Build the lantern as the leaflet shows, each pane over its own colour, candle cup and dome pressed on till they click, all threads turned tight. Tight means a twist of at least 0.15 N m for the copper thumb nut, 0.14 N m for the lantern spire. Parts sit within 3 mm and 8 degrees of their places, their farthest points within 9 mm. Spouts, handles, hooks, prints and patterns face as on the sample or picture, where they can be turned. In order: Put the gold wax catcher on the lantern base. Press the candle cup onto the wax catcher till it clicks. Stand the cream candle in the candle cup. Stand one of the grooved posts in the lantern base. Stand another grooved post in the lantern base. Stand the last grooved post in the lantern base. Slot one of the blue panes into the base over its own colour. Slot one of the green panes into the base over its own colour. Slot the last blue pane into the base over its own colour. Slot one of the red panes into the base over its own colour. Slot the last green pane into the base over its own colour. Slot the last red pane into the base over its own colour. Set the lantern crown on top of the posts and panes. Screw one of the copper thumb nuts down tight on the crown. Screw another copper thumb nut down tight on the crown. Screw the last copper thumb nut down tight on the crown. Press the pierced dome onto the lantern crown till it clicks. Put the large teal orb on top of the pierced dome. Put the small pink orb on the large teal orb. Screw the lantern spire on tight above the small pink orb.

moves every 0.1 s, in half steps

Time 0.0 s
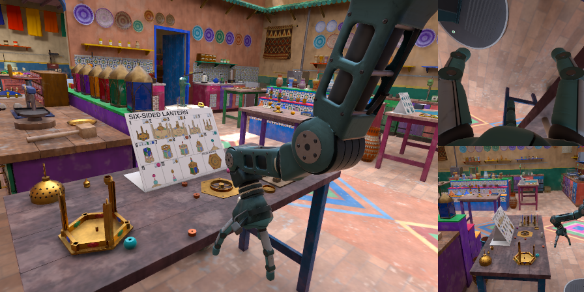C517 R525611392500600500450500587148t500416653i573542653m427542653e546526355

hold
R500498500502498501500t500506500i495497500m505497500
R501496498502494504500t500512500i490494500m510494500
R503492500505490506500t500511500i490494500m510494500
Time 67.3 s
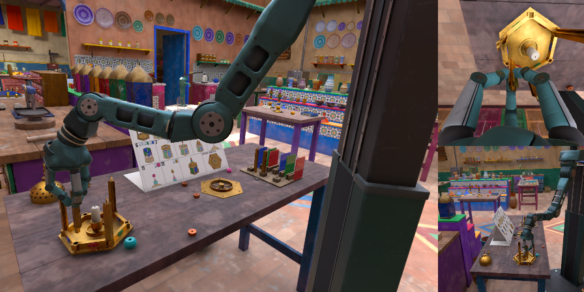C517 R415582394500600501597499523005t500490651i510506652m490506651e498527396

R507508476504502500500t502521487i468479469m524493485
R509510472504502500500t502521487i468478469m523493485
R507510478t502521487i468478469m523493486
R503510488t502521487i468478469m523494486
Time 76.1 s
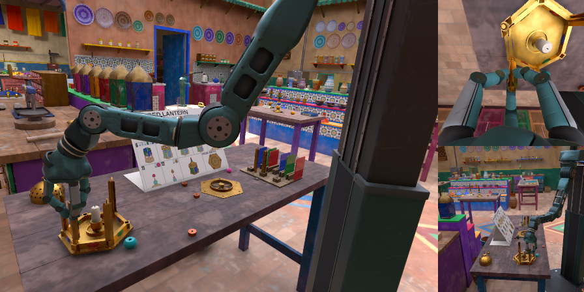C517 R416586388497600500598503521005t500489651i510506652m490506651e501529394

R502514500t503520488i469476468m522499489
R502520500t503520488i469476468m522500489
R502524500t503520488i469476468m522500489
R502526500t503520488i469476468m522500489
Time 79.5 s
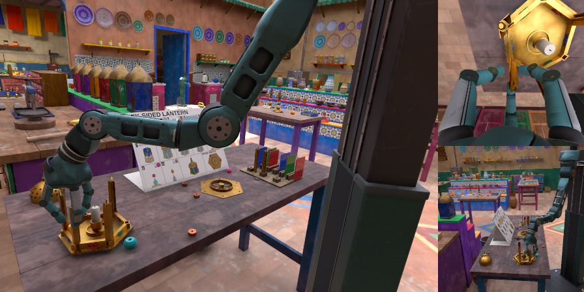C517 R416589388498600500598502521030t500477652i521512652m480511652e501529394

R500498500
R500492500
R500484500
R500468500m499500501
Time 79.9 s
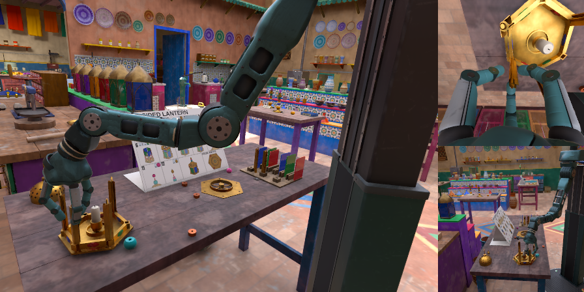C517 R416587388498600500598502521029t500477652i520512652m480511652e501529394

R500446500
R500442500
R500454500
R500474500
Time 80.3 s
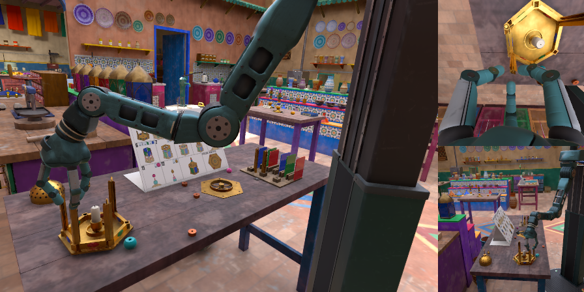C517 R416576388497600500598503521030t500477653i520512652m480512653e501529394

R500490500
R500498500
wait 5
R500502500
hold
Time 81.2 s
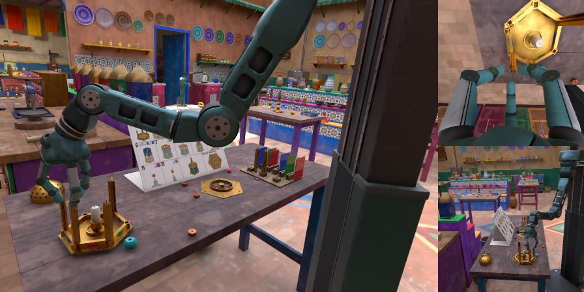C517 R416576388498600500598502521030t500477653i520512652m480512653e500528394

hold
hold
R500498500500500504500t500498500i501500501m499500500
R500494500500502510500
R502490500499502518500t500499500i501500500
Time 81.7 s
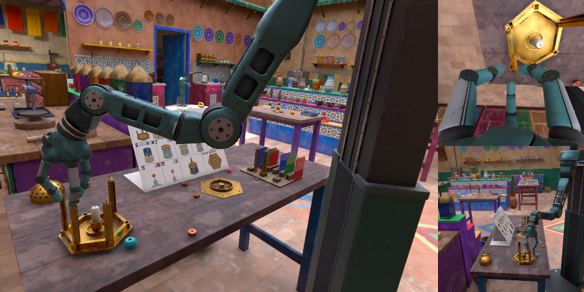C517 R416575388493600500598507520032t500475653i521512653m479512653e502529394

R504486500497502526500
R504482502495504532500
R506482502496504534500
R506482504496504536500
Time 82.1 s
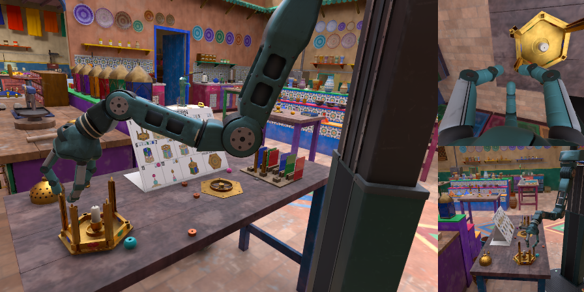C517 R416571388470595497594530518032t500476652i521512652m479512653e514534394

R506484506498504538500
R506484508498504538500
R506484508496504536500
R506484510496504536500
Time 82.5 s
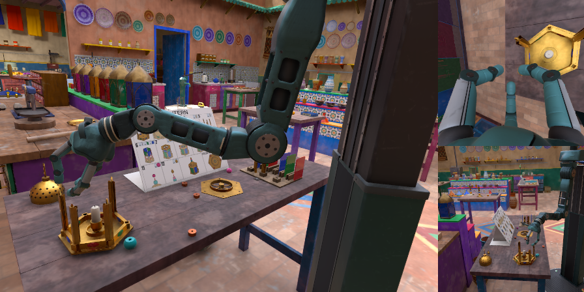C517 R417568390448585497584552514032t500476652i521512652m479512653e527537395

R511486514496504536500
R515486523497510526500
R522484539499516516500
R531488563500520502500
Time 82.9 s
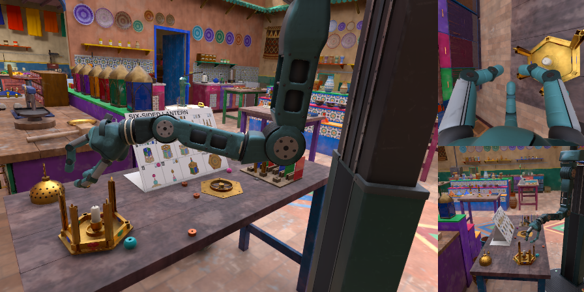C517 R421564397432573500573568506032t500476652i521512652m479512653e538537395

R542494584500524492500
R548498594499526488500
R550500594499524486500
R552500594499524482500
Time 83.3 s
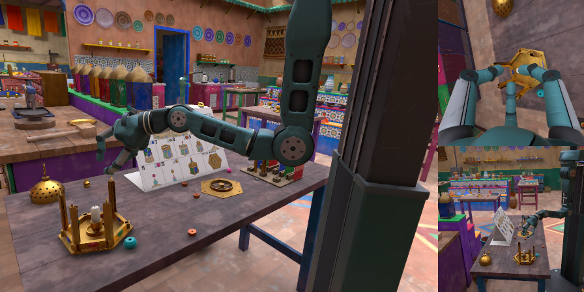C517 R431563417440579511579561492032t500476652i521512652m479512653e543537394

R554500594497524478500
R556500592495524474500
R556500590493524472500
R558500587493524470500
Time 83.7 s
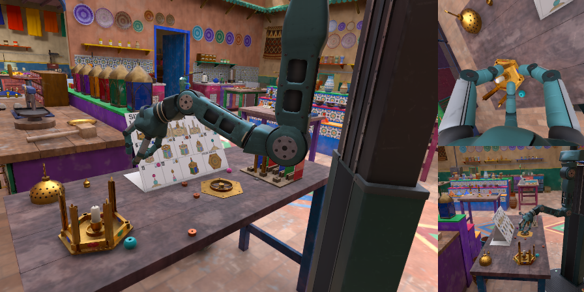C517 R444564436457589516586545475032t500476652i521512652m479512653e541537394

R560498585493522470500
R562500583491522474500
R564500583491524480500
R568500583491524482500
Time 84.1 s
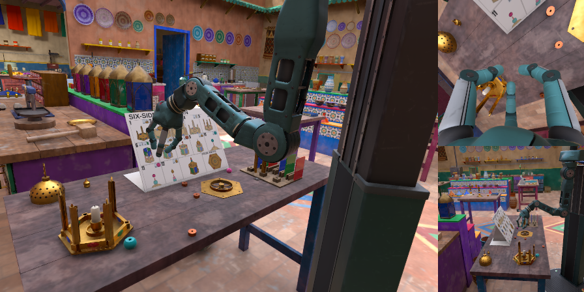C517 R458564454475596515586529458032t500476652i521512652m479512653e535537398

R570498583491522482500
R572498581491522484500
R572500579493524486500
R574502579493524488500
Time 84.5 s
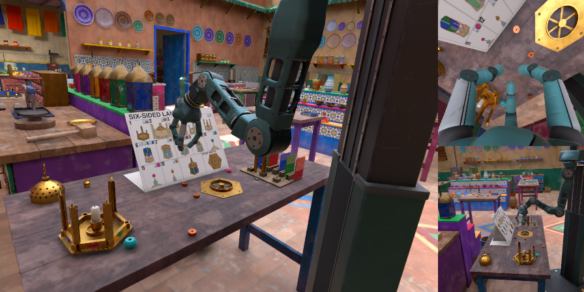C517 R473564471488599512580517443032t500476652i521512652m479512653e531537404

R576500577494524490500
R577500575494522492500
R579500572494522492500
R581500570494522494500
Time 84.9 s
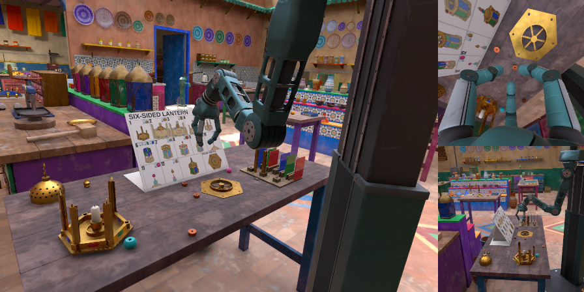C517 R490564486494600507570509430032t500476652i521512652m479512653e530535413

R583500570496524496500
R585500566496524496500
R585500564496524496500
R587500562496522496500
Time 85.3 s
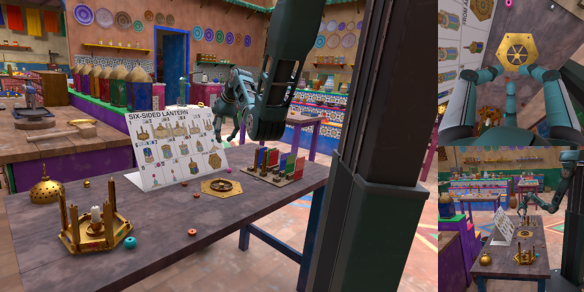C517 R509564500497600504557505418032t500476652i521512652m479512653e532533422

R591500560498522496500
R591500558498522498500
R593500556498524498500
R594498552498524498500
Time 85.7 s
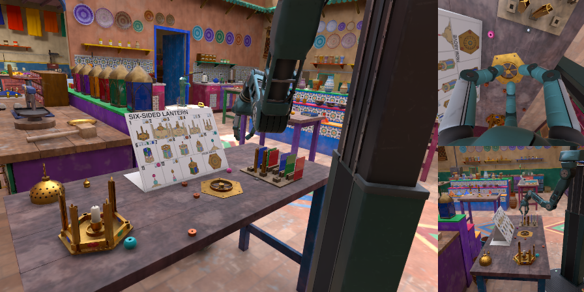C517 R528564513499600502542502409032t500476652i521512652m479512653e537529432

R596498548498524498500
R596500548498522498500
R594502546498522498500
R580512538500522498500
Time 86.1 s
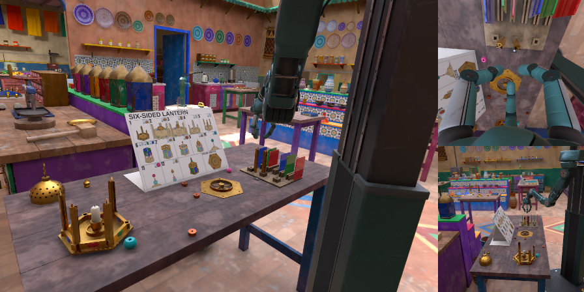C517 R549565523500600500527500404032t500476652i521512652m479512653e544524441

R561522531500520498500
R535528516500512500500
R510526506
R500516500
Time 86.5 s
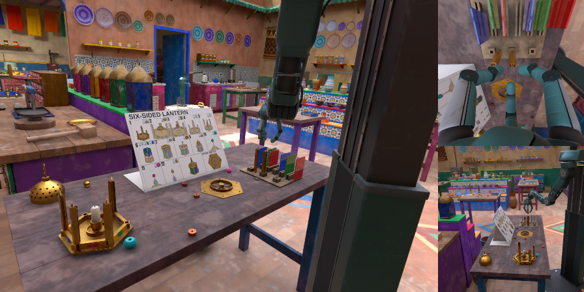C517 R555570526500600499520500402032t500476652i521512652m479512653e547521444

R498506498
hold
hold
R502510500
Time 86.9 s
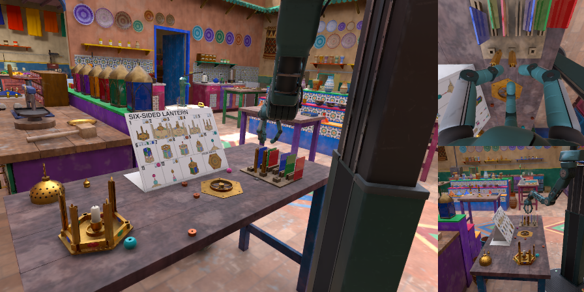C517 R555571526500600500520500402032t500476652i521512652m479512653e547522444

R502522500500498498500
R504536498
R502546500500498500500
R502550500
